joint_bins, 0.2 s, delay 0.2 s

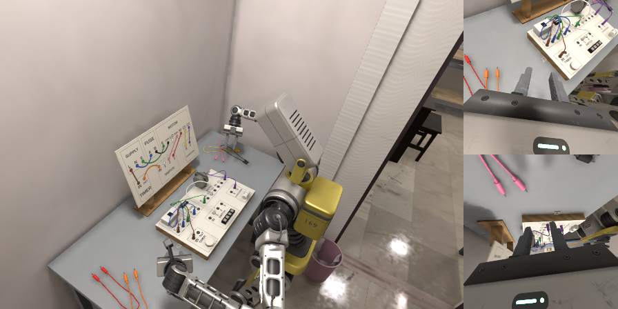R joints 79 50 -86 50 125 -96 68, 490 -334 962, -22 60 -77, -94 -35 -1, 36. L joints 107 121 -109 118 122 -62 -62, 309 395 1018, 49 -57 -66, -76 -65 0, 36. Torso joints 452. Base. Camera -45 828 1960, 31 -71 -63, -86 -49 12

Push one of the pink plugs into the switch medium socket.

127 128 129 127 130 128 128 83 128 128 128 128 128 128 128 83 128 128 128 128
